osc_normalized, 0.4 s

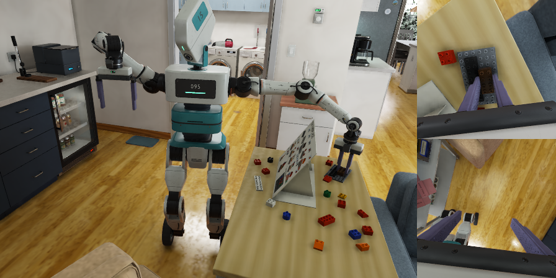R 407 -302 393, 0 0 -100, 0 -100 0, 128. L 186 788 29, 0 -1 -100, 56 83 -1, 31. Base. Camera 1617 173 812, -91 -6 -41, -8 100 3

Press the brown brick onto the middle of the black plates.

[0.000, 0.000, 0.000, 0.000, 0.000, 0.000, -1.00, -0.001, -0.002, 0.010, 0.000, 0.000, 0.000, 1.00, 0.000, 0.000, 0.000]
